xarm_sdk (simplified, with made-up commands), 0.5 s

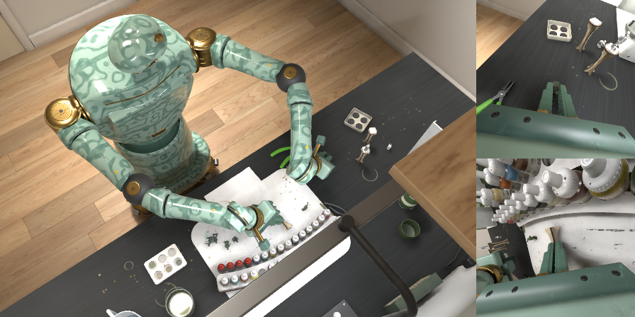R 724 135 779, 18 64 -75, 7 -77 -64, 2. L 641 400 784, -14 74 -66, 98 18 -1, 12. Camera 980 -179 1950, -39 25 -89, 57 82 -1
right.set_servo_cartesian([723.6, 134.6, 779.1, -139.7, -10.6, -3.9])
right.set_gripper_position(14)
left.set_servo_cartesian([641.4, 400.1, 784.3, -179.5, -49.0, 100.0])
left.set_gripper_position(93)

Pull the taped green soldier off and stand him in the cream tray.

right.set_servo_cartesian([723.5, 134.8, 779.2, -139.7, -10.7, -4.0])
right.set_gripper_position(0)
left.set_servo_cartesian([636.7, 417.6, 800.7, -193.6, -43.1, 113.0])
left.set_gripper_position(75)
